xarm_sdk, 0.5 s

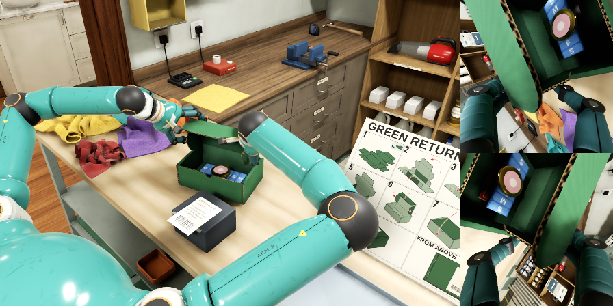R 640 -80 1010, 64 40 -66, 45 49 74, 52, tips 0 -35 145, 12 35 147, -12 33 147. L 627 96 1012, 71 -27 -65, -53 40 -74, 51, tips 0 34 146, 12 -34 147, -12 -33 146. Base. Camera -128 -489 1555, 71 44 -55, 51 -86 -2
right.set_servo_cartesian([639.5, -79.8, 1010.2, 131.4, 7.8, 128.8])
right.set_gripper_position(348)
right.move_thumb(0.0, -34.6, 145.5)
right.move_index(11.5, 35.2, 146.6)
right.move_middle(-11.5, 33.1, 146.6)
left.set_servo_cartesian([626.5, 95.9, 1011.7, -131.3, 8.1, -117.8])
left.set_gripper_position(341)
left.move_thumb(0.0, 34.3, 145.6)
left.move_index(11.5, -33.7, 146.7)
left.move_middle(-11.5, -33.0, 146.4)
base.move(0.0, 0.0, 0.0)

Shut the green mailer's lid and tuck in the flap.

right.set_servo_cartesian([611.5, -79.4, 978.5, 120.1, 19.4, 127.4])
right.set_gripper_position(326)
right.move_thumb(0.0, -33.4, 145.5)
right.move_index(11.5, 30.8, 146.7)
right.move_middle(-11.5, 33.4, 146.6)
left.set_servo_cartesian([599.0, 89.6, 980.1, -120.0, 19.7, -116.6])
left.set_gripper_position(334)
left.move_thumb(0.0, 33.4, 145.7)
left.move_index(11.5, -33.1, 146.7)
left.move_middle(-11.5, -33.1, 146.4)
